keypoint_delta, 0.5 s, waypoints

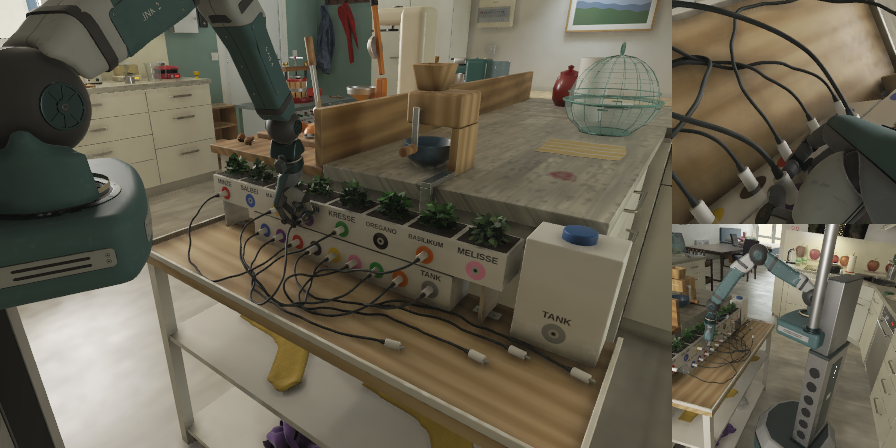R -73 398 959, 61 79 -12, -68 59 43, 5, tips 22 34 105, 18 63 108, 6 45 63. Base. Camera 504, 0 39 92, 100 1 0

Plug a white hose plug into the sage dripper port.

R513456428497497479494503499t496492501i499504499m500498510 B500500500
